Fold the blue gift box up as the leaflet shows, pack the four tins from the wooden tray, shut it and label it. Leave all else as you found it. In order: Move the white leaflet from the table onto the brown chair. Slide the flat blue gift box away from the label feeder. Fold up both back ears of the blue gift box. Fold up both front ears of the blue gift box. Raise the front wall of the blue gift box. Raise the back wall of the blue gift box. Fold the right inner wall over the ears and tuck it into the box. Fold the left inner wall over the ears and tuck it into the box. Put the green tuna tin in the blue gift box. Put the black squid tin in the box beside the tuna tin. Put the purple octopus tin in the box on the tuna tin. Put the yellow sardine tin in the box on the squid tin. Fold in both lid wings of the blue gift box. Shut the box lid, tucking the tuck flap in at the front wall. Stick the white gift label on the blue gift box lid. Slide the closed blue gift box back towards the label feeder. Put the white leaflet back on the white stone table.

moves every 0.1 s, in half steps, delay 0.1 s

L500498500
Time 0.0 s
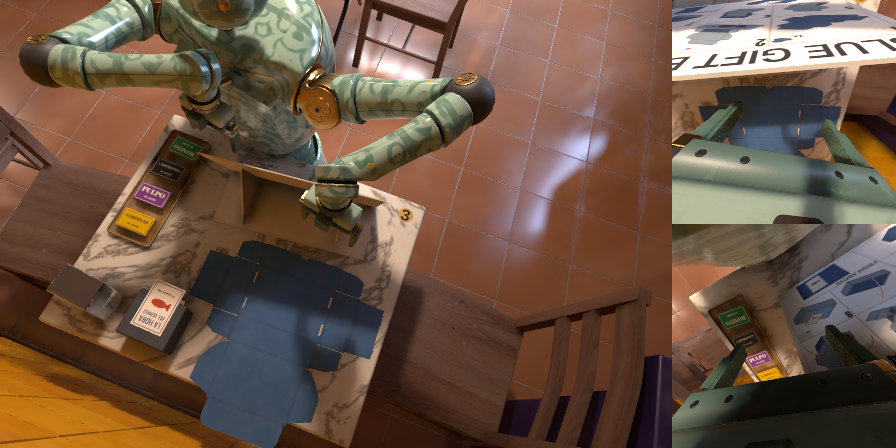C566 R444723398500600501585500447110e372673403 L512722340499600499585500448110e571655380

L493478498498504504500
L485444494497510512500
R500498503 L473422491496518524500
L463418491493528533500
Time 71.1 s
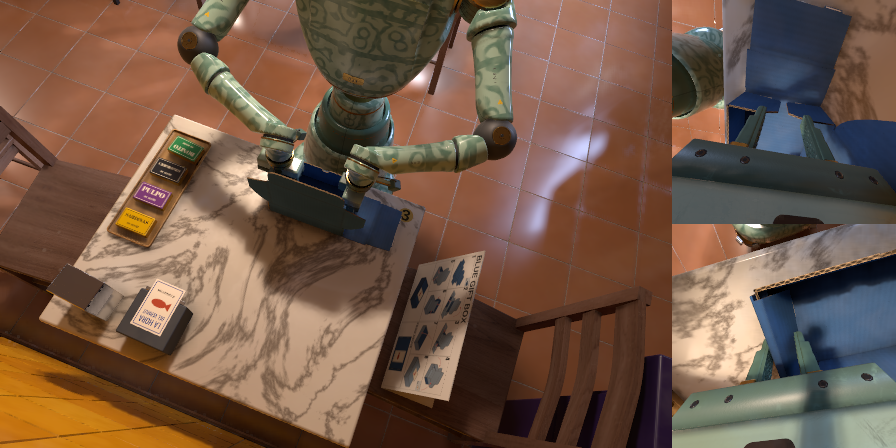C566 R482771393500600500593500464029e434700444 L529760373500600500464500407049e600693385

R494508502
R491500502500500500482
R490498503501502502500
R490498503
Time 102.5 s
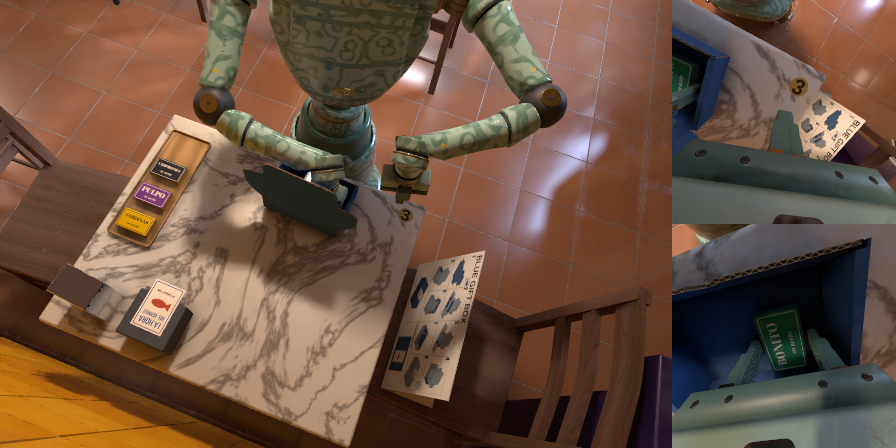C566 R509772377500600500591500460064e445703406 L559747371510599499598490485000e620675395

R500466500
R497436502
R483416508
R466414519
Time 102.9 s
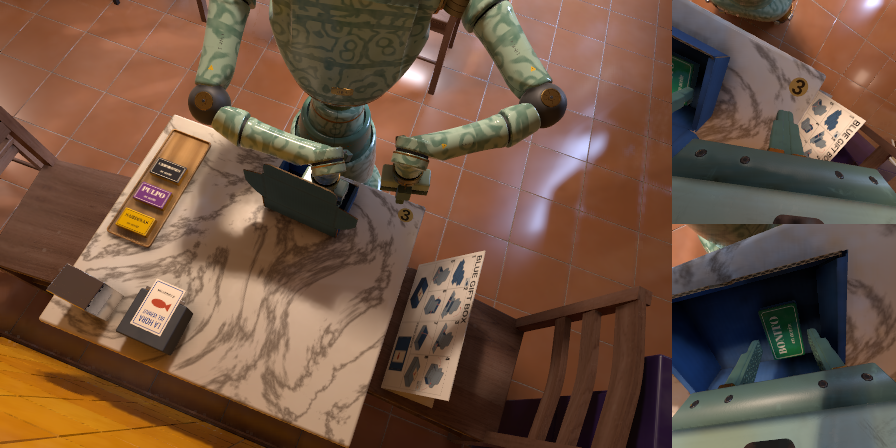C566 R507759378500600500591500460064e441698404 L559747371510599499598490485000e620675395

R446436529500492500500
R430464537500484500500
R424484539501476502500
R425494538501468502500
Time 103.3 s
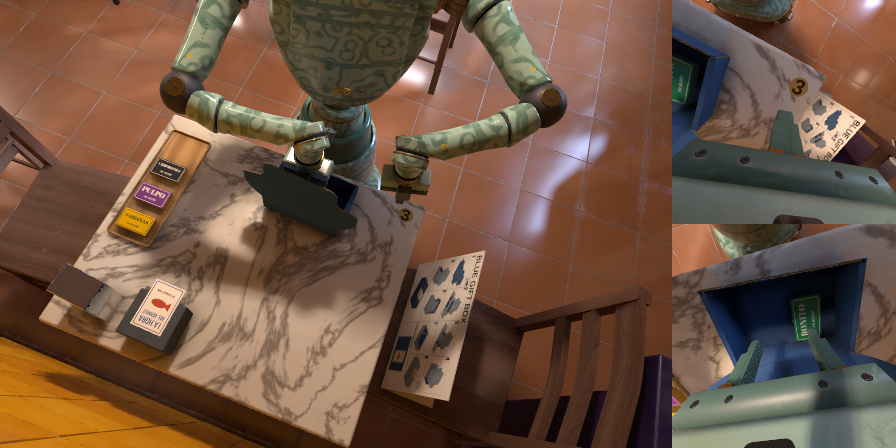C566 R493751385500600500596500472064e427692407 L559747371510599499598490485000e620675395

R428498538501462502500
R428498538501462502500
R428498538501462502500e436500552
R430498537500464500500
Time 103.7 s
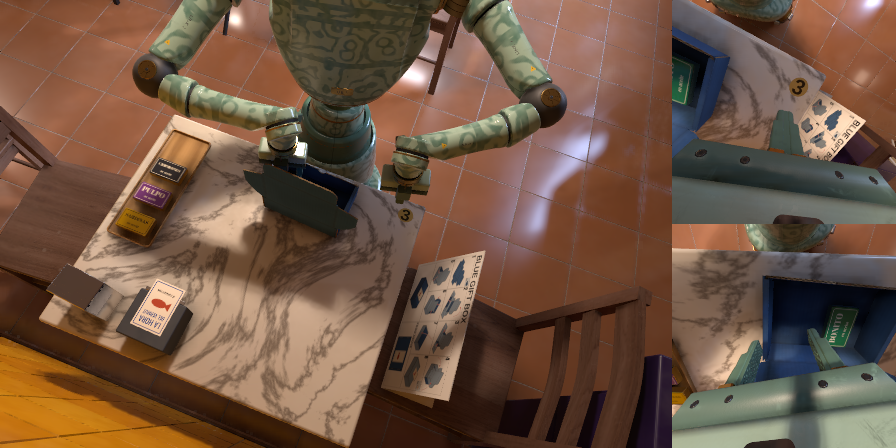C566 R478751393500600500600500500064e412691417 L559747371510599499598490485000e620675395

R430500537500464500500
R430498537500464503500
R430498537500462503500
R430498534501462502500
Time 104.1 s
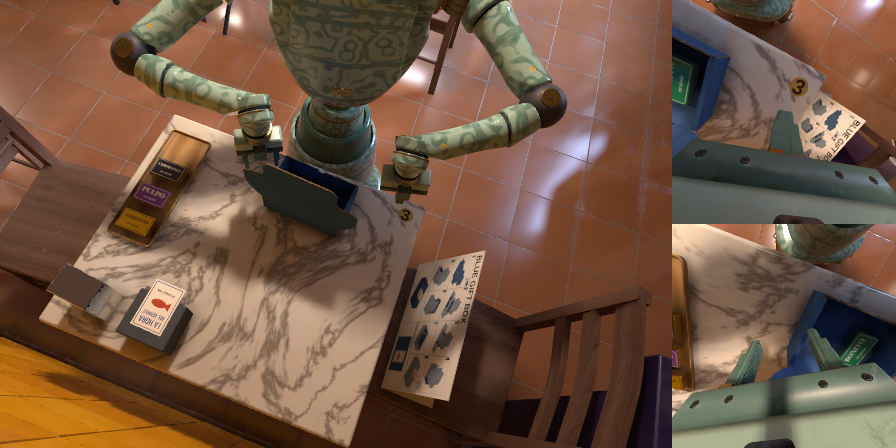C566 R463751401500600500596500527064e400688430 L559747371510599499598490485000e620675395

R429500530500464500500
R426502525500464500500
R424504519501462502500
R423506512501462502500
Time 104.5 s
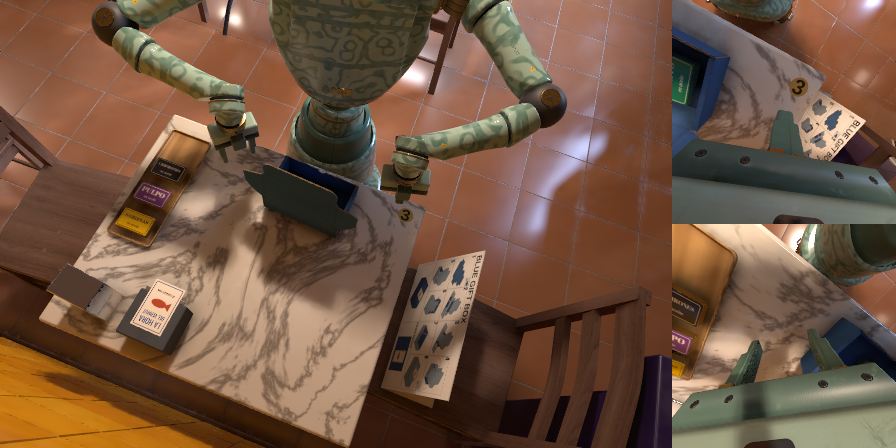C566 R450751405500600500587500549064e391682444 L559747371510599499598490485000e620675395

R424510503498464501500
R422510497498464501500
R422510494500462500500
R424512496501462502503
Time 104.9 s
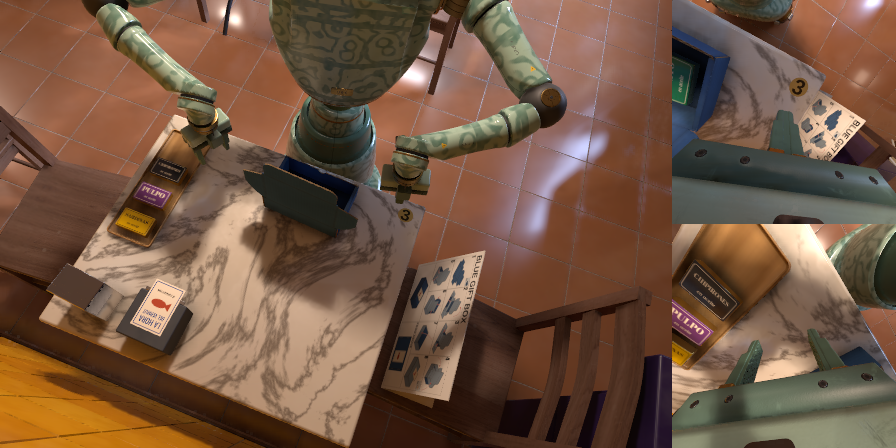C566 R433753405500600500571500571064e386676455 L559747371510599499598490485000e620675395

R424512496498462501500
R422510494498462501500
R422510494500464500500
R424510493500464500500
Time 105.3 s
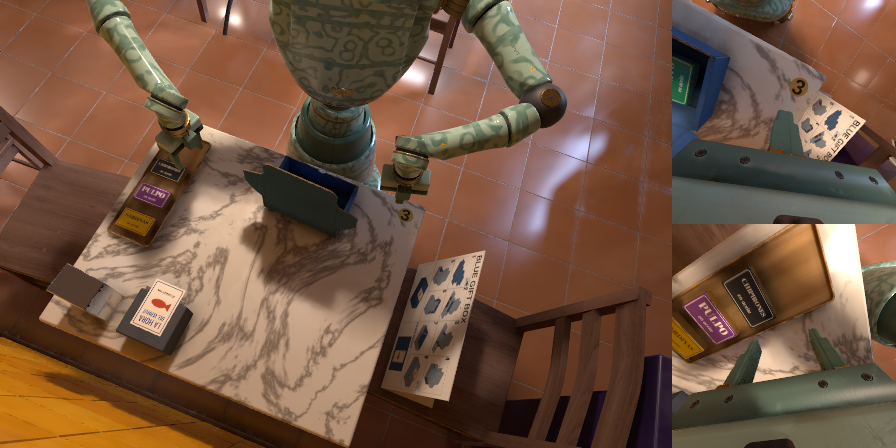C566 R417756404500600500549500587067e384671461 L559747371510599499598490485000e620675395

R425510495498470501500
R432508497500480503500
R459504499500490503500
R486502498500496500500
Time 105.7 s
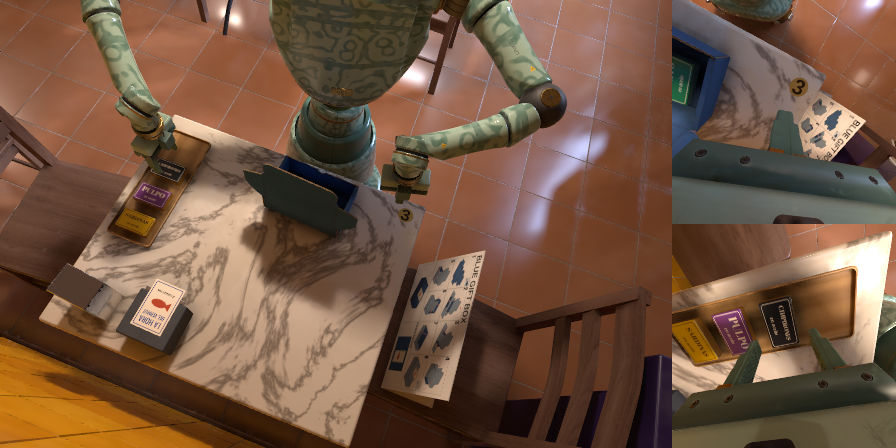C566 R403758403500600500535500594067e384669464 L559747371510599499598490485000e620675395

hold
hold
R501498502
hold
R500516500
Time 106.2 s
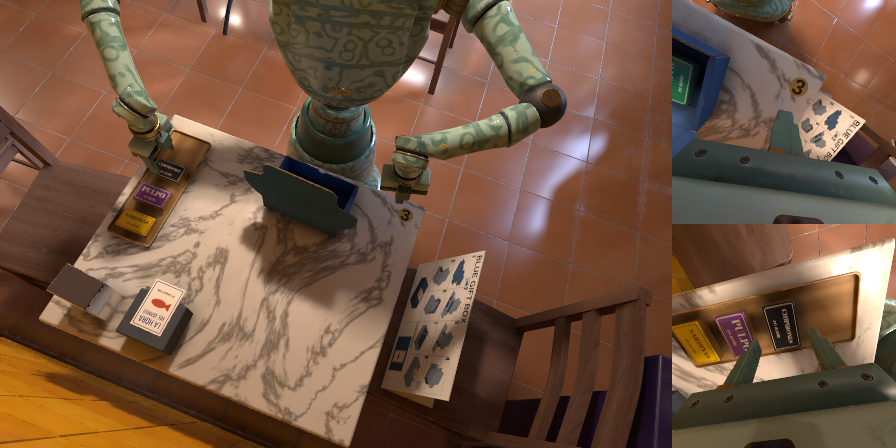C566 R403758403500600500535500594067e384669464 L559747371510599499598490485000e620675395

R499548498500504500500
R499564498500506500500
R499558498
R498540501
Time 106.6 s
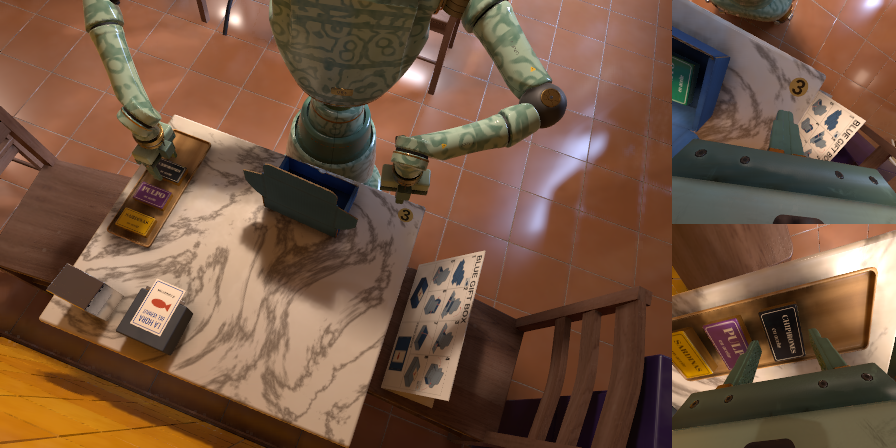C566 R403770402500600500537499593067e385675460 L559747371510599499598490485000e620675395

R500520500
R501506502498500501460
R500502500498500501460
R500500500500500500460
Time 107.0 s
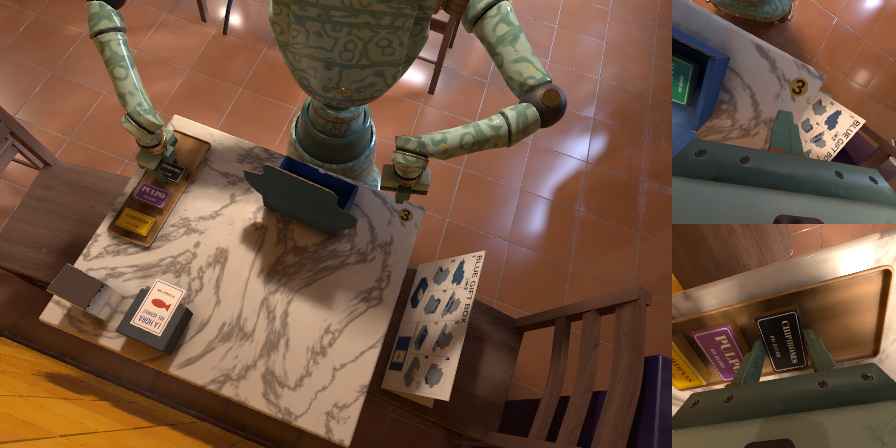C566 R403772402500600500537500593053e385676459 L559747371510599499598490485000e620675395

R500500500500500500490
R500500500500500500490
R501500502500500500490
R501482502
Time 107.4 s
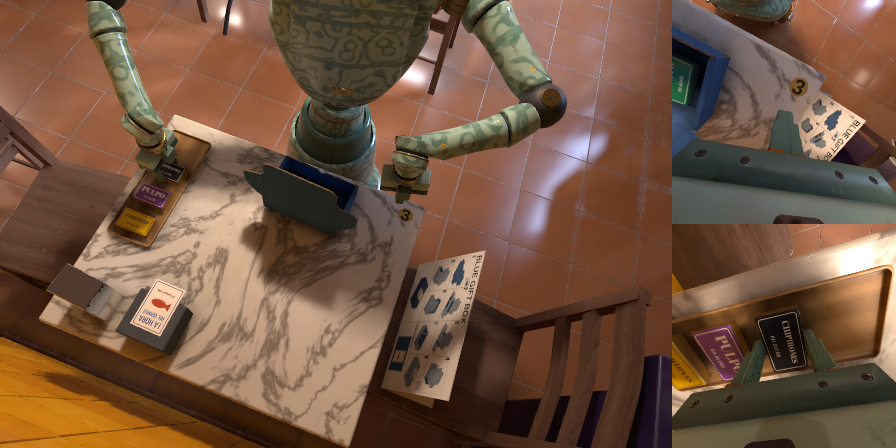C566 R403772402500600500537500593053e386676459 L559747371510599499598490485000e620675395

R501452502
R508428501500506500500
R521424504500518500500
R535434503500528500500
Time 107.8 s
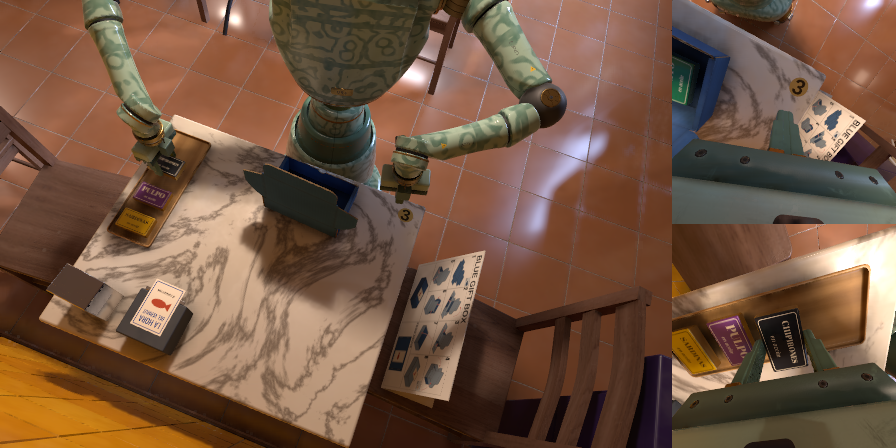C566 R406757403500600499545501589053e384670463 L559747371510599499598490485000e620675395

R548450503500534500500
R559466505502536499500
R565478505502536499500
R569488507502536499500
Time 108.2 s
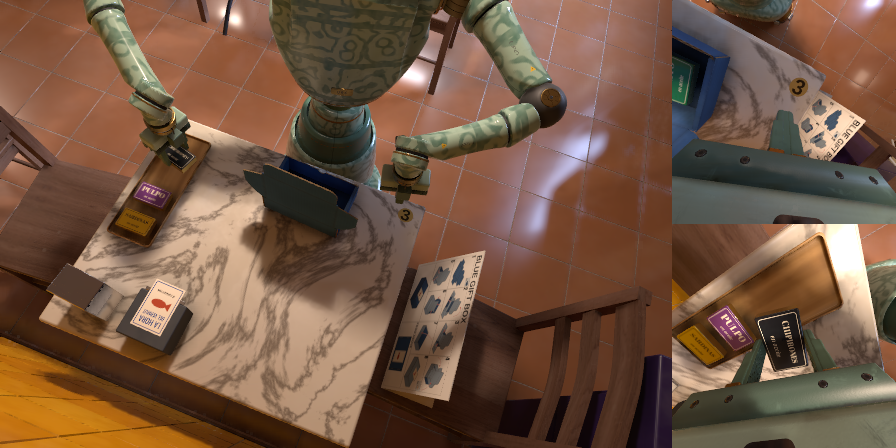C566 R419751403500600500567500574053e384670462 L559747371510599499598490485000e620675395

R569496507499538498500
R571498506499538498500
R571498506502536499500e509520465
R571498506502536499500e512520457
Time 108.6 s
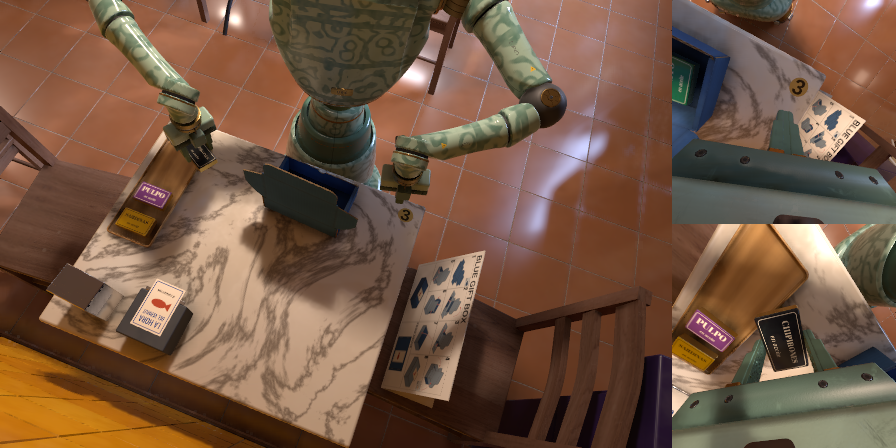C566 R432751405500600500582500557053e386674456 L559747371510599499598490485000e620675395

R571498503500538500500e516526455
R571498500500538500500
R570498496500538497500
R569498492500536497500
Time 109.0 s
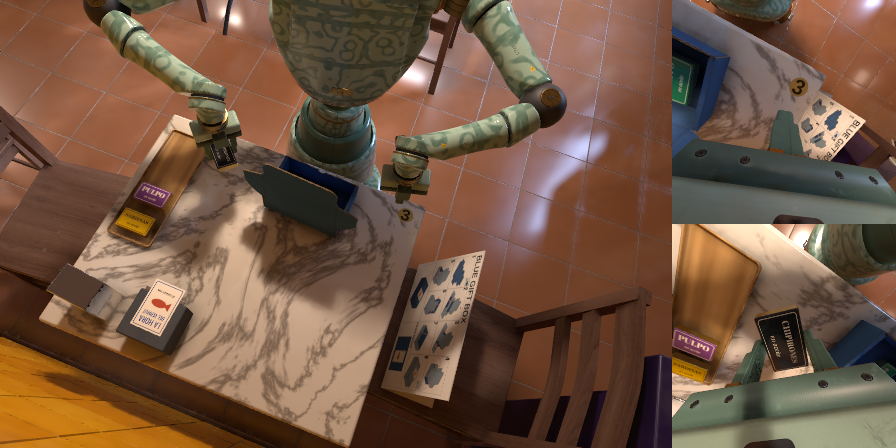C566 R447751405500600500595500532053e390680446 L559747371510599499598490485000e620675395

R569498487500536500500
R568500483500538500500
R567500478500538500500
R564500475499536498500
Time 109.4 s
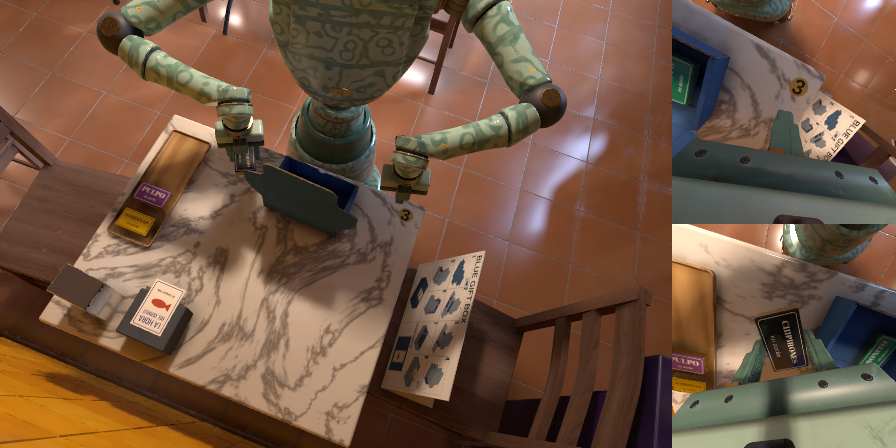C566 R461751401500600500600500505053e397687433 L559747371510599499598490485000e620675395

R562500472499536498500
R562500469500538497500
R563500467500538500500
R563500467500536500500
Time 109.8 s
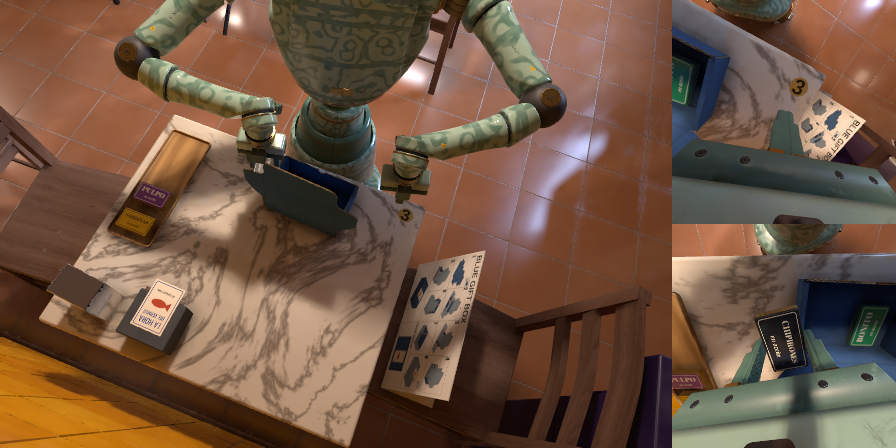C566 R474751394500600500598500478053e408690421 L559747371510599499598490485000e620675395

R561500468500536500500
R563500467499528498500
R566500464499514498500
R555500473
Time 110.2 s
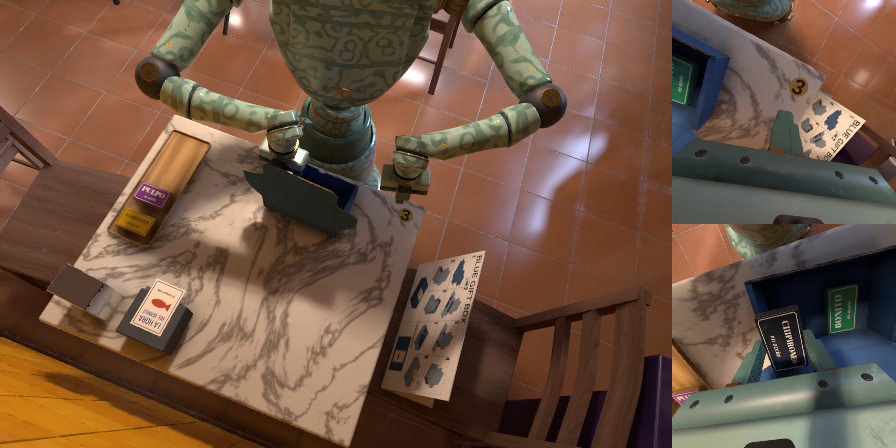C566 R488752387500600500591500460053e420692411 L559747371510599499598490485000e620675395

R527498486
hold
hold
hold
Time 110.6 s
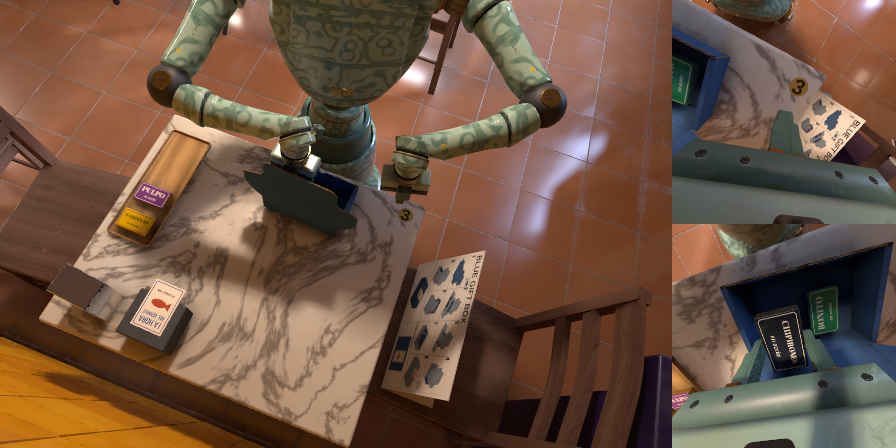C566 R491752385500600500591500460053e423692409 L559747371510599499598490485000e620675395

R501532502
R500562503
R500574503
R500568503
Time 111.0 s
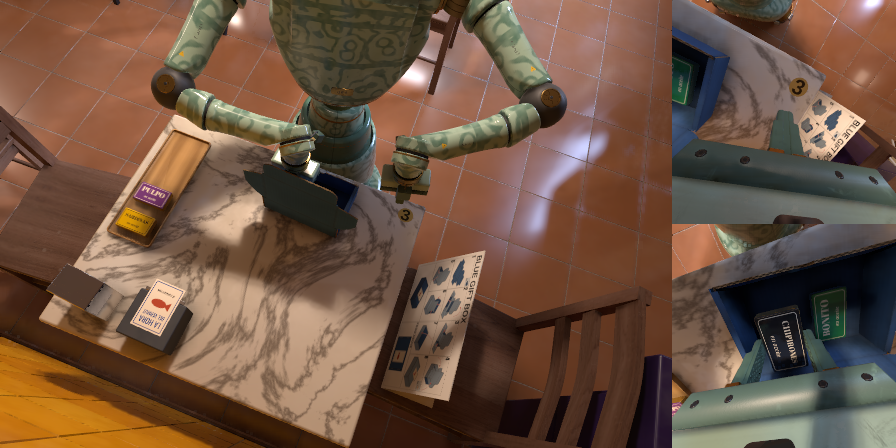C566 R491762385500600500592500460053e425698412 L559747371510599499598490485000e620675395

R501556502
R500542500
R500524500
R500512503500500500511
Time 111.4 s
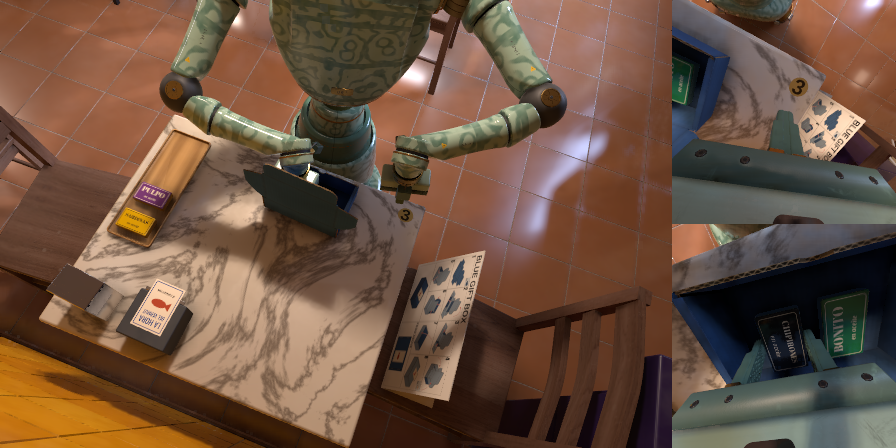C566 R491772386500600500592500460053e427703414 L559747371510599499598490485000e620675395

hold
hold
hold
R500494500
R500464500
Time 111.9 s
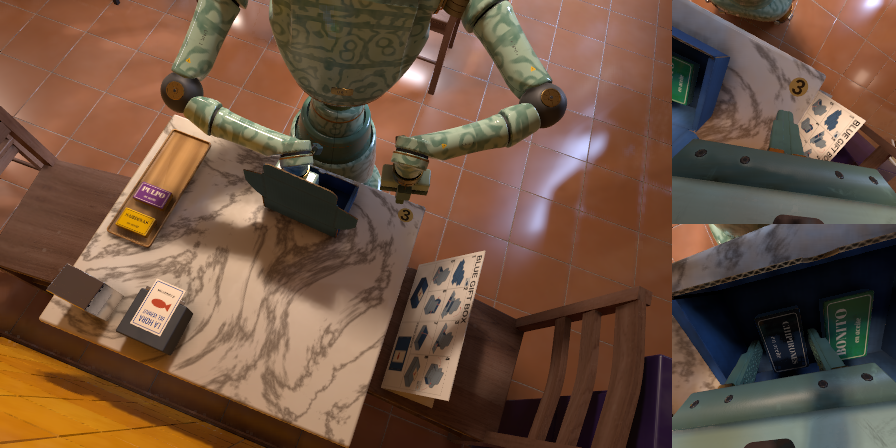C566 R491772386500600500592500460064e427703414 L559747371510599499598490485000e620675395

R497432502
R481412512e468458492
R463412521e452454504
R443436531500490500500
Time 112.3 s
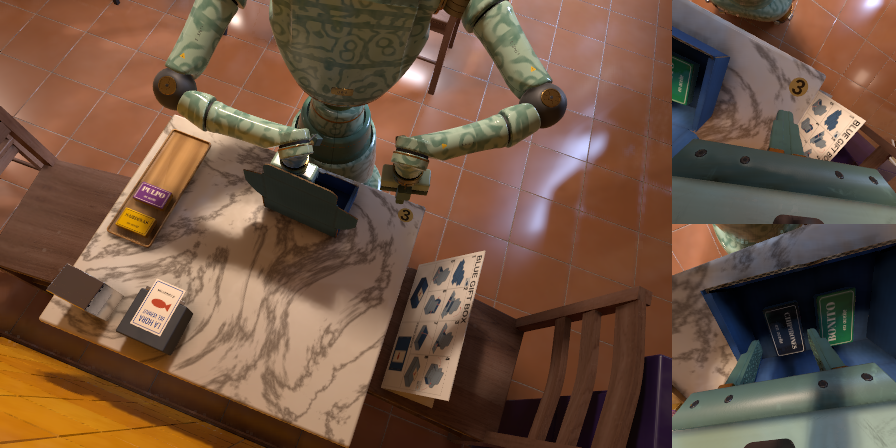C566 R489758387500600500592500460064e420695413 L559747371510599499598490485000e620675395

R431466538501476502500
R428488541501468502500
R429496540501464502500
R429498540501460502500
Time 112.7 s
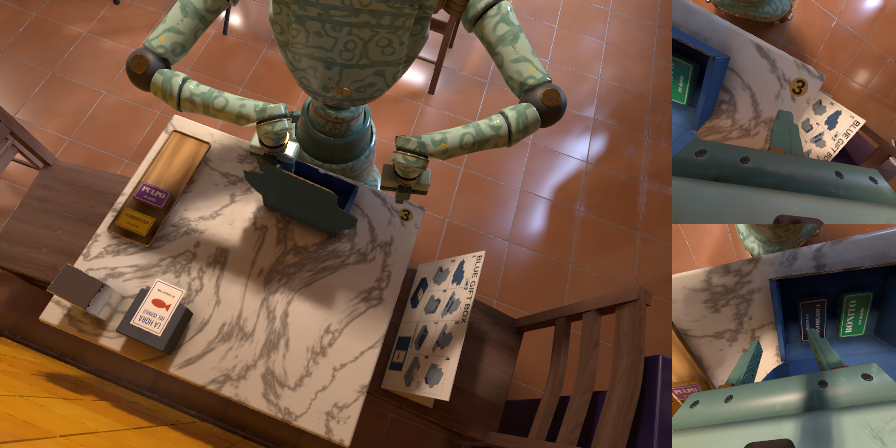C566 R475751394500600499597500476064e406690423 L559747371510599499598490485000e620675395

R430496537501460502500
R430498537500462500500
R430498534500462500500
R427500526501460502500
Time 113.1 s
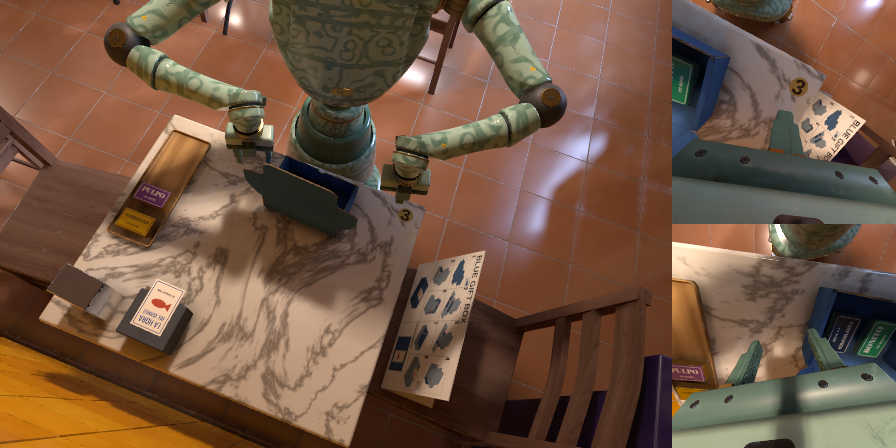C566 R460751402500600500600500505064e395686437 L559747371510599499598490485000e620675395

R424500516500460503500
R424504503500462500500
R425506492500462500500
R427508481501460502500
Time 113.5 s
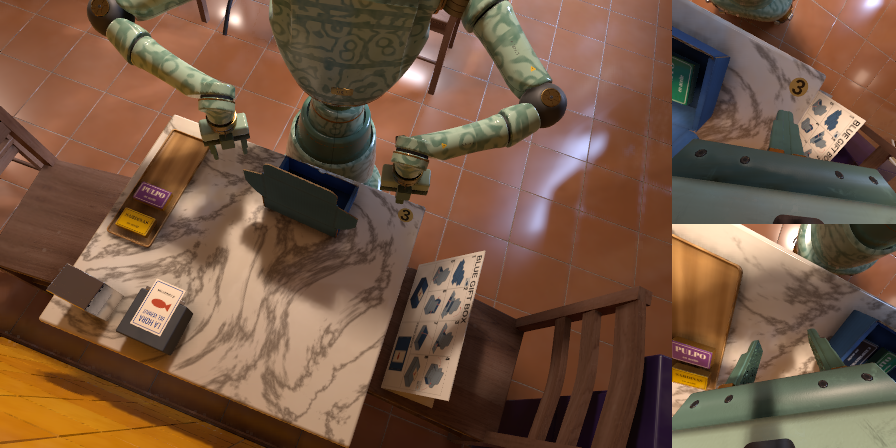C566 R444751404501600500594499533064e388679449 L559747371510599499598490485000e620675395

R428508472500460503500
R430508468498462501500
R430508468498462501500
R430508468500460500500
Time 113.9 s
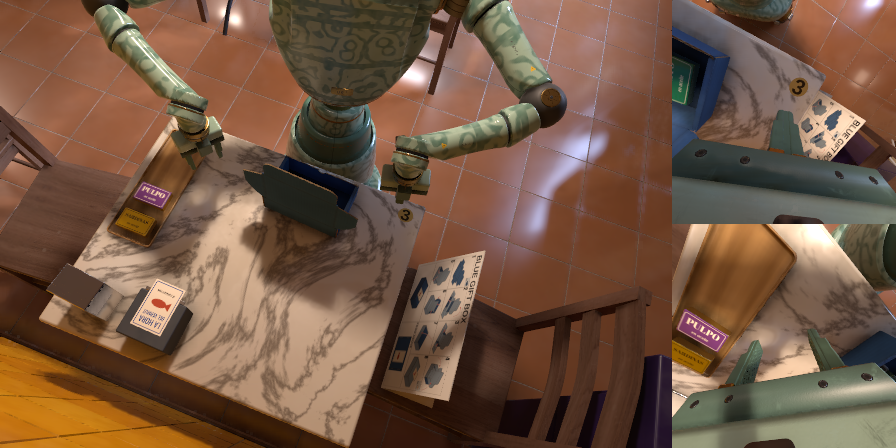C566 R427754398500600500579500561064e387676453 L559747371510599499598490485000e620675395

R430508468500460500500
R430508468498460501500
R431508470498460501500
R430508468498460501500
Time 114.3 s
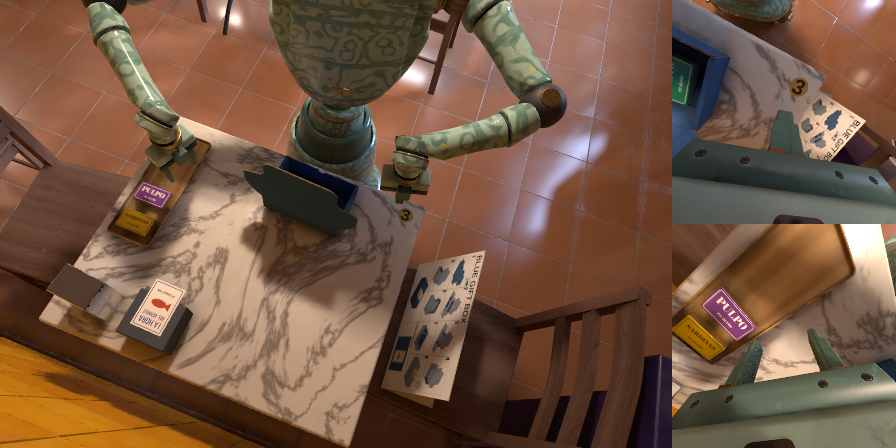C566 R414755392500600500561500579064e386676454 L559747371510599499598490485000e620675395

R431508467498462501500
R433510469498470501500
R438508472498478501500
R462504484500488503500
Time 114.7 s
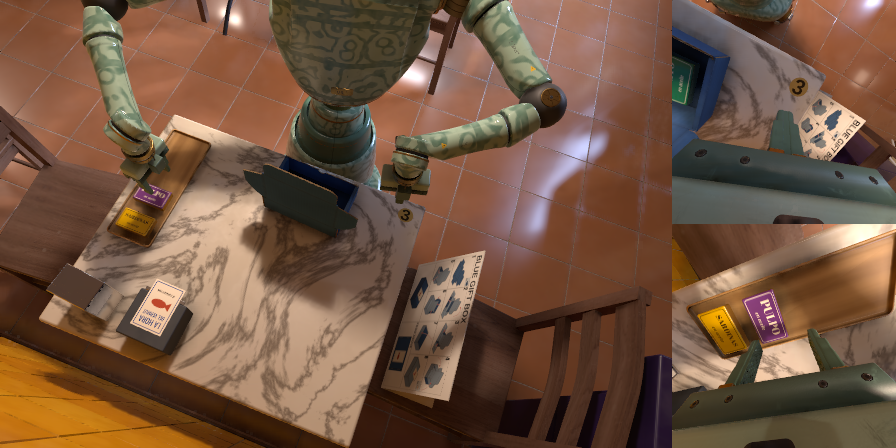C566 R398758384501600500538500592064e387677451 L559747371510599499598490485000e620675395

R488500494
hold
R501498502500500500500
hold
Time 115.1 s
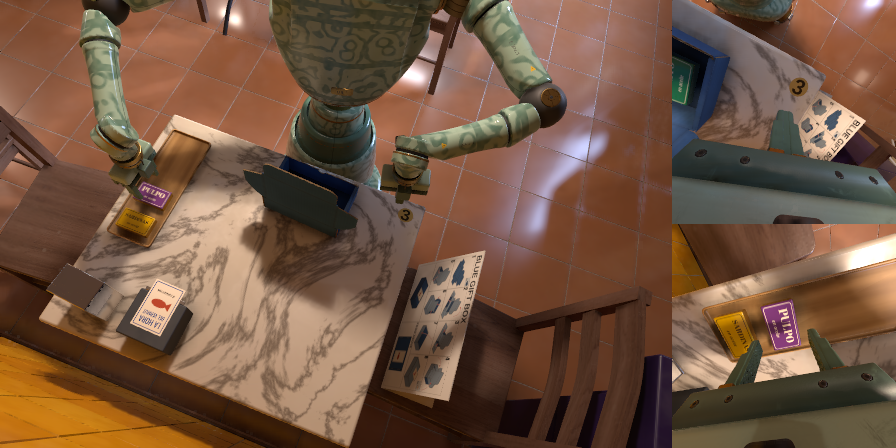C566 R396758383500600500536500593064e388678450 L559747371510599499598490485000e620675395

hold
R496532498
R492562496
R495566496
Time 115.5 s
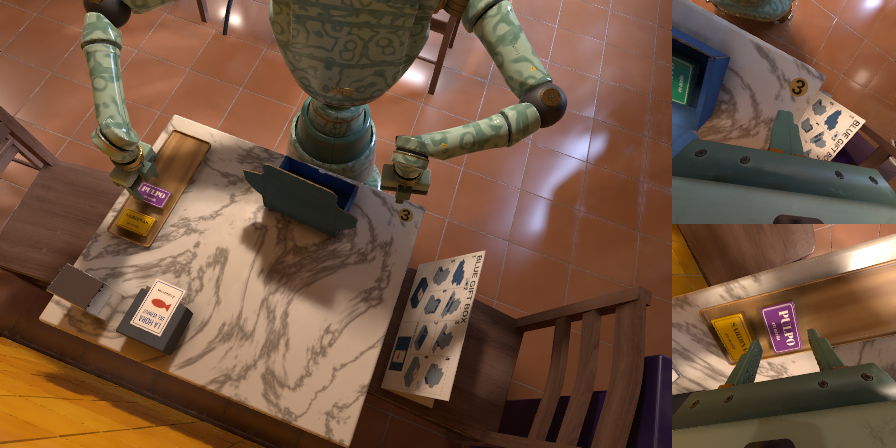C566 R395766383500600500536500593064e389681449 L559747371510599499598490485000e620675395

R499550498
R500528500
R501512502498500501460
R498504501498500501460
